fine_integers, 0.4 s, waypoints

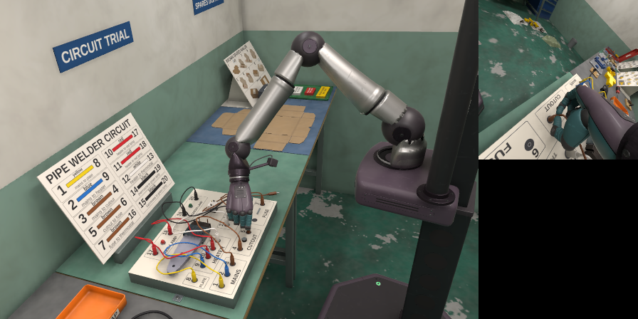R 408 326 844, 0 0 -100, -50 87 0, 0, tips 18 35 106, 19 52 107, 6 44 66, -10 41 58, -21 40 52. Base. Camera -59 1083 1591, 46 -73 -50, -86 -50 -7
40763,32619,84418,8139,-30333,-61,0,1786,3542,10581,1918,5220,10722,617,4425,6576,-950,4090,5759,-2138,4049,5216,0,0,0

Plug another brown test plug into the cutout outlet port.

40849,32570,83830,8149,-30296,-44,1,1947,4865,9911,2113,4108,10023,617,4530,6288,-1014,4349,5545,-2152,4173,5038,2,-14,0
